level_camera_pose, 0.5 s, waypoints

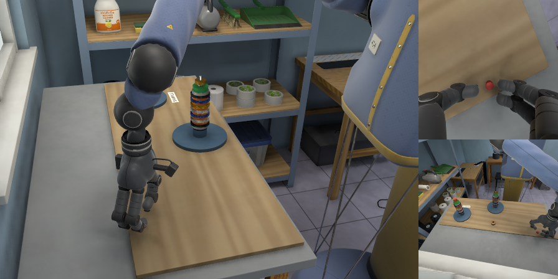R -135 629 716, 0 100 -1, -30 -1 -95, 32, tips 0 -28 159, 15 26 160, -15 26 160. Base. Camera 668, 1 51 86, 100 -2 0
R466657429500600499470499405032t500500500i500500500m500500500 B500500500

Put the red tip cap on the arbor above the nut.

R466658429500600499470499405030t500503500i500498501m500498500
